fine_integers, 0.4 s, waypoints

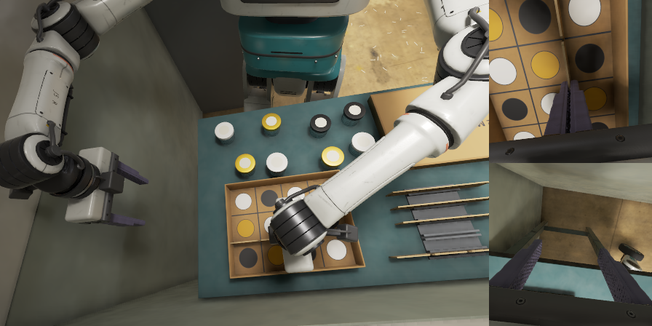R 579 -281 939, 0 0 -100, -96 -30 0, 90. L 581 78 838, 0 0 -100, 95 30 0, 2. Base. Camera 619 59 1425, -33 -21 -92, -21 97 -14
57871,-28122,93912,25274,-18625,-47,8967,58092,7780,83754,18584,25315,-16,218,0,0,0

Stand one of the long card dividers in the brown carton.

57900,-28145,93880,25274,-18624,-52,8967,58083,7792,83604,18631,25302,28,2194,-16,-1,-4
